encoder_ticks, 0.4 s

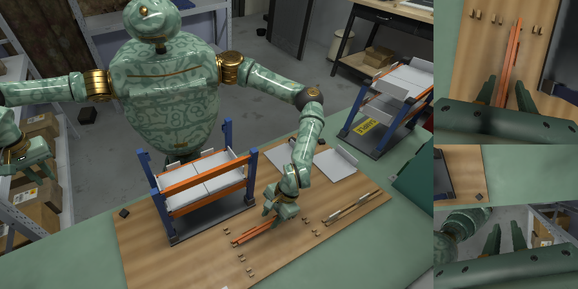R joints 143 76 -116 116 -118 125 -29, 392 -380 295, 0 0 -100, 41 -91 0, 21. L joints 87 50 -93 86 -106 76 -63, 552 257 73, 8 -29 -95, -97 -26 0, 39. Torso joints 301. Base. Camera 883 43 813, -69 11 -71, 20 98 -5
3675,2909,724,3369,711,3475,1720,21,3040,2618,993,3026,842,2912,1326,39,301,0,0,2048

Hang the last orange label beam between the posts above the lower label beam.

3675,2909,724,3368,711,3475,1720,21,3028,2613,992,3018,840,2898,1328,39,301,0,0,2048
